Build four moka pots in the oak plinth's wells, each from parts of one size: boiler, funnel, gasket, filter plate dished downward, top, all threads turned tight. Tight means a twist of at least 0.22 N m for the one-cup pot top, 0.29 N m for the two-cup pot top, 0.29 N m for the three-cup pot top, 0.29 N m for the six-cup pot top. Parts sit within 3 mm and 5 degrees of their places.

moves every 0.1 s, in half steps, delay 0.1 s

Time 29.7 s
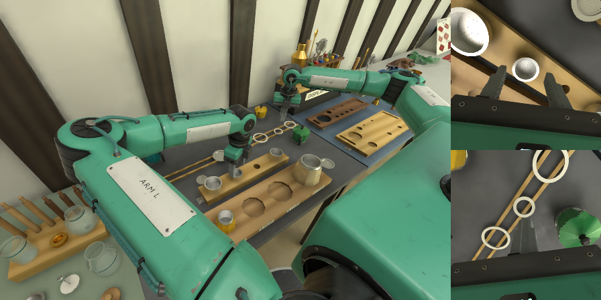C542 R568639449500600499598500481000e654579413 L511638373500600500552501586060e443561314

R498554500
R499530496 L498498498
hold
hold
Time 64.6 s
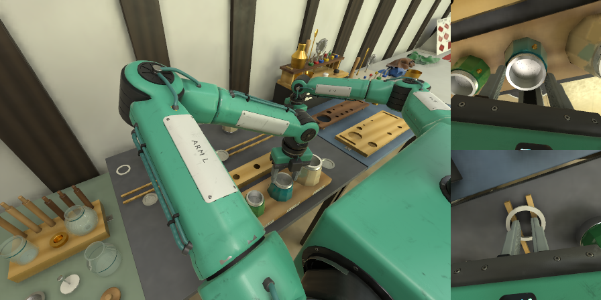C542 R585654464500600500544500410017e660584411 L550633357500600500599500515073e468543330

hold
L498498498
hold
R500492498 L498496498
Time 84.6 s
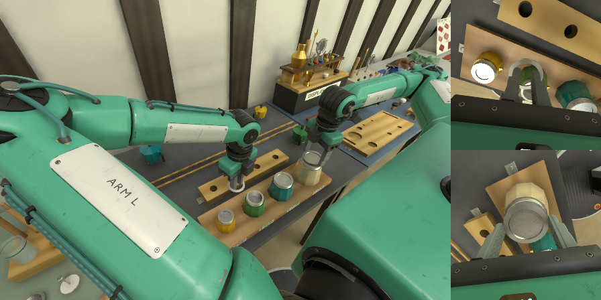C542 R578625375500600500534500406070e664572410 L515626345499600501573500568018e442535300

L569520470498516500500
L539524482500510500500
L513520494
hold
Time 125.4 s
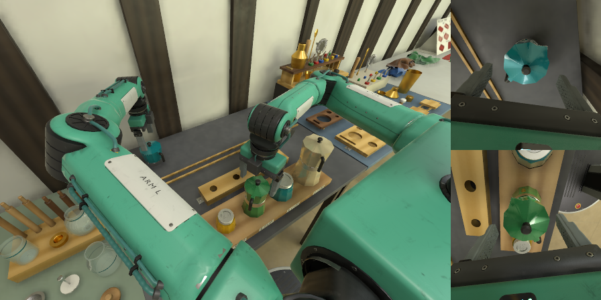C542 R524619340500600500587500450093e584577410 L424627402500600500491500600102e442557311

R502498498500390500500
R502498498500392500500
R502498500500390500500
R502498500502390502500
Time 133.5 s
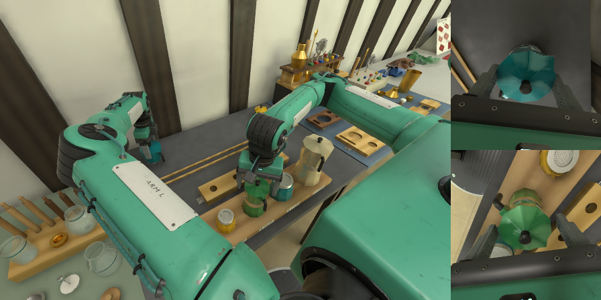C542 R524626340501600500404501527093e584578410 L424640402500600500490500599082e442563313

R502468498 L502498498500500500490
R504446503500498502491
R505446519500490502500
R510464540500480500500 L502496498
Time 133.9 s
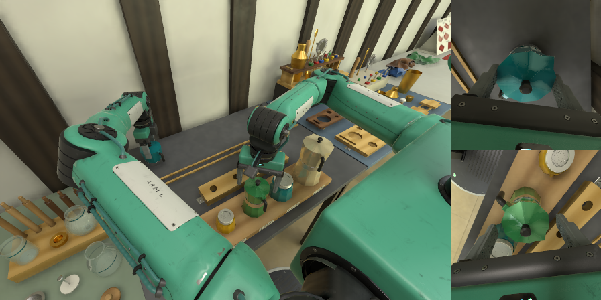C542 R524620341500600500404500526090e584574410 L424640402500600500490500599082e442563313

R513478561500470500500 L502484498
R515486571502464500500 L507470497
R519490576502462500500 L524454492
R519494576500460500500 L543446482500504500500
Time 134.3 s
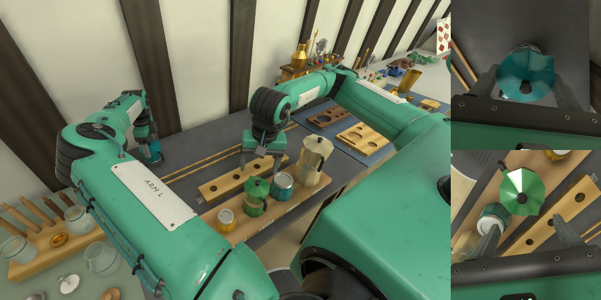C542 R526614353500600500400500506084e594573414 L424638402500600500490500599082e442562313

R518498578500460500500 L567442474500506500500
R516498577502460500500 L586442467500508500500e492448472
R516498577502460500500 L597446462498510500500e498448475
R516500577502462500500 L597450460498510500500e501454480
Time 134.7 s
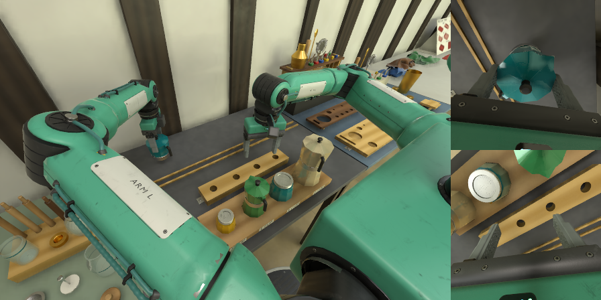C542 R529614371500600500404500473084e610574417 L440625397499600500495500600082e439548304

R516502577502462500500 L599454463498508498500e504460484
R515502575502462500500 L599456463500508498500e506462487
R515502575500460500500 L601458461500510500500e509464491
R515502575500460500500 L601460461500510500500e513466496
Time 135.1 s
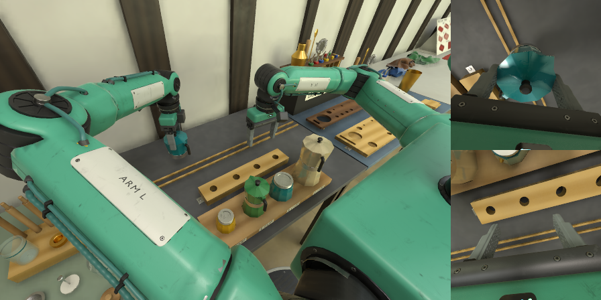C542 R532614386500600500413500450084e618576418 L458617390500600500501500600082e440541301

R516504577502462500500 L603462463498510498500e516468502
R516504577502460500500 L605462462498510498500e519468505
R515504575502460500500 L603466461500510500500e521470507
R514506577502460500500 L605466460500510500500e525470510
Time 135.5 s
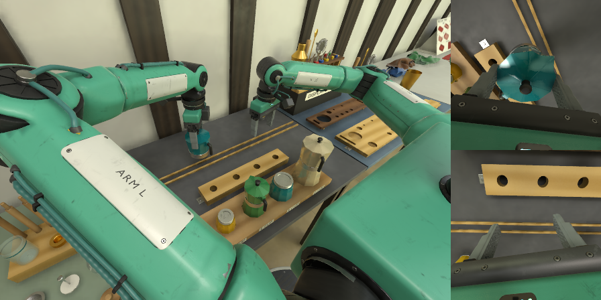C542 R535615403500600500431500427084e625576418 L480609382500600500508500600082e443533299

R515506575502462500500 L605468462500510500500e528470514
R517506575500462500500 L605472462500510498500e533472519
R514504577500460500500 L603474459500510498500
R515506575502460500500 L603476459498510500500
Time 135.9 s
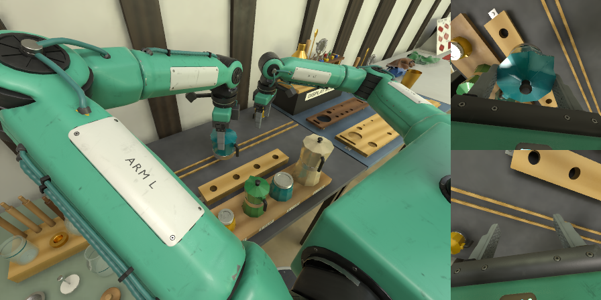C542 R539617422500600499458499409084e630577418 L505603373499600500516500599082e450524302

R515506575502462500500 L603482459498510500500
R514506577502462500500 L605486460500510500500e548476532
R515508575502460500500 L605492460500510498500e552478532
R515508573502460500500 L605502460500510498500e557484537
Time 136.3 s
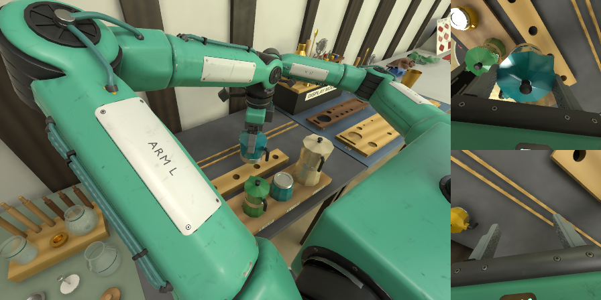C542 R541619437500600499482499402084e631577418 L524600366499600500523500597082e458520307

R515510575502460500500 L599522461500510500500e558494543
R513508575502460500500 L588540465500508500500e555504547
R512510577502460500500 L561550473500506498500e540514541
R511512575502462500500 L526548486
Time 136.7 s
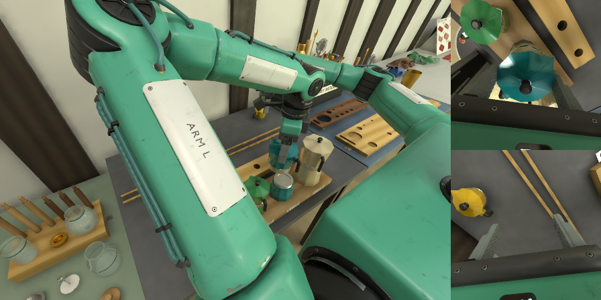C542 R544621454500600500512500401084e629577418 L546604359499600500530501595082e471517316

R513514575502462500500 L505536493
R513514575502460500500 L501522496500500500500
R515518575502460500500 L500510498
R515520571502462500500 L500502498
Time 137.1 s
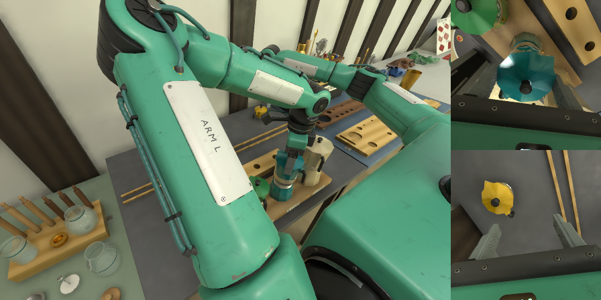C542 R547625471500600499540500408084e624577418 L550613357500600500531500595082e474520320

R511524556502470500500
R506526539502478498500
R503524519502488498500
R500518502
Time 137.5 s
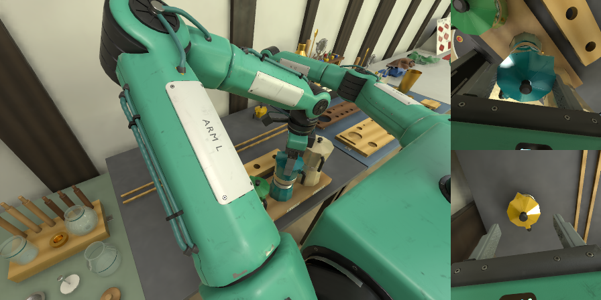C542 R549631484500600500560499420084e615579418 L550613357500600500531500595082e474520320

R501510496
hold
hold
hold
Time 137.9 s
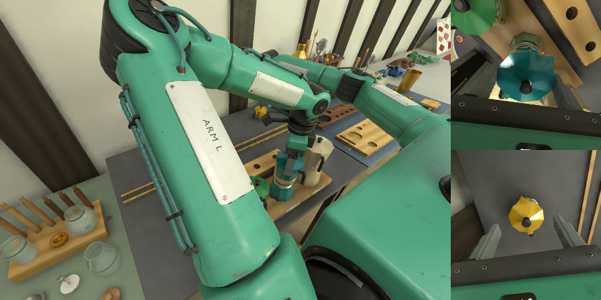C542 R549633484500600500561500421084e615580418 L550613357500600500531500595082e474520321

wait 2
R499496496 L498498498
R497496495
hold
L499496496
R501496496
L499500496
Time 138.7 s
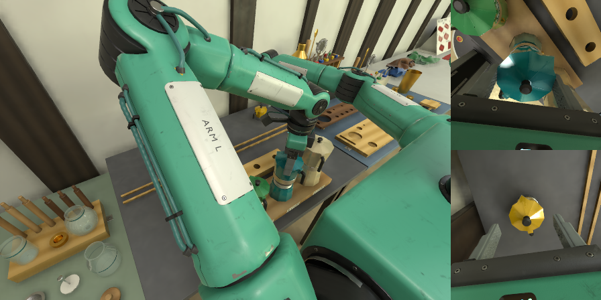C542 R549633484500600500561500421084e615580418 L549613357500600500531500595082e474520320

L501510496
L501522496
L498522498
L498518498
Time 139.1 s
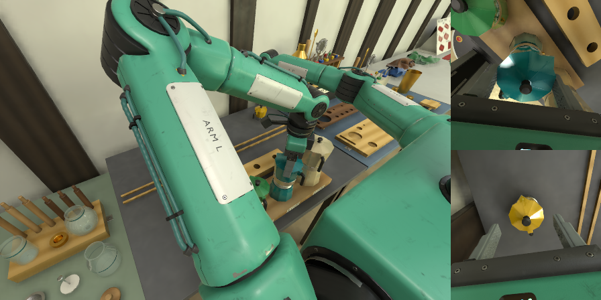C542 R549633484500600500561500421084e615580418 L550616357500600500531500595082e474521321

L499512496
L501508496500508500500
L501502496500546500500e489520508
L500502498498586498500
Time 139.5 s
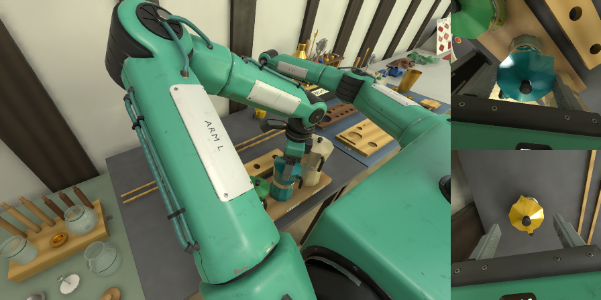C542 R549633484500600500561500421084e615579418 L549619357499600500537500593082e473524323

L500502498498604498500e474544512
L501502496498610498500
L501502496498610500500
L501502496498610500500e480542511
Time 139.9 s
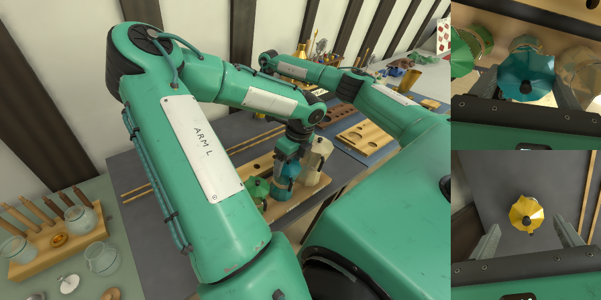C542 R549633484500600500561500421084e615580418 L549619357499600501586500551082e470530325

L501502496498610498500
L501502496498610498500e485538508
L501502496498610500500
L501502496498610500500
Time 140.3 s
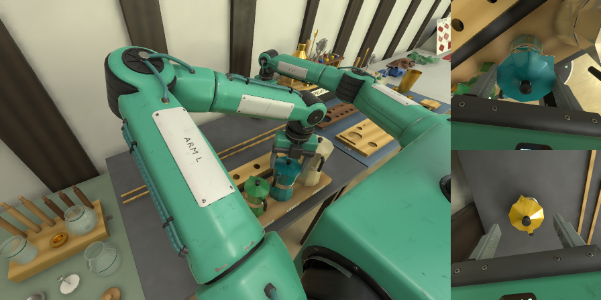C542 R549633484500600500561500421084e615580418 L549619357500600501593501464082e466539327

L501502496498610500500e487540508
L501502496498610500500e489534506
L501502496498610500500
L501502496498610500500e493536507
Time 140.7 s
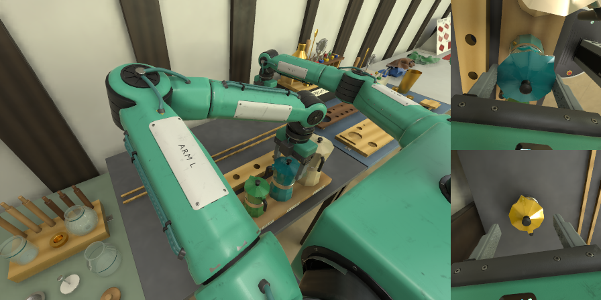C542 R549633484500600500561500421084e615580418 L549619357500600501539501408082e463546328

L501502496496610499500e493528505
L501502496496610499500
L501502496498612500500
L501502496498612500500e495530505
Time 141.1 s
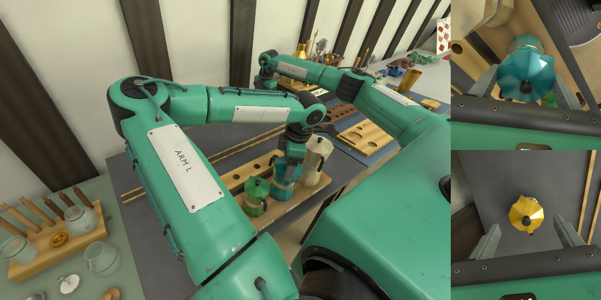C542 R549633484500600500561500421084e615580418 L549619357500600501460501408082e462552329

L501502496498610500500
L501502496498610500500e497524504
L501502496498610500500
L501502496498610500500
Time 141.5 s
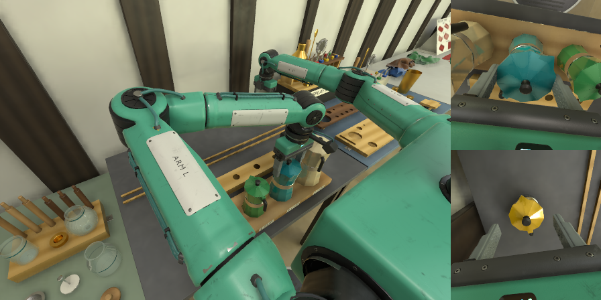C542 R549633484500600500561500421084e615580418 L549619357501600501406501466082e461556329

L501502496498610500500e499522504
L501502496498604500500
L501502496498564502500
L501502496500524502500
